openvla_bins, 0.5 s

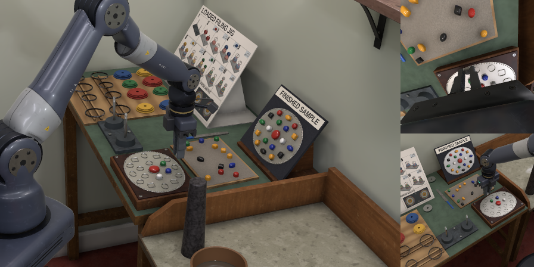R -58 50 1822, -7 88 47, 40 45 -80, 14. Camera 972, 7 -88 -47

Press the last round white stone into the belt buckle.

71 132 122 128 128 128 0
